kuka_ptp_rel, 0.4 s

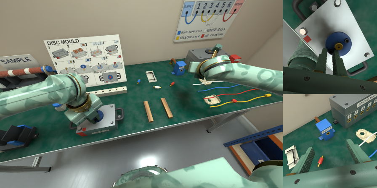R joints 77 75 -72 129 54 -93 -69, 553 -389 172, 76 -32 -56, -39 -92 -1, 77. L joints 88 43 -83 127 119 -116 -17, 401 150 86, 0 0 -100, 65 -76 0, 14. Torso joints 239. Base. Head -12 51. Camera 184 -16 487, 62 -13 -78, -21 -98 0

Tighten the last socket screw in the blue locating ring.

R: PTP_REL {A1 -0.17, A2 -0.07, A3 -0.12, A4 -0.12, A5 -0.25, A6 0.15, A7 0.04}
L: PTP_REL {A1 -6.51, A2 -0.17, A3 6.71, A4 0.45, A5 1.34, A6 -6.99, A7 -38.91}
L: GRIP(0.3)
SET_torso({t1 1.2})
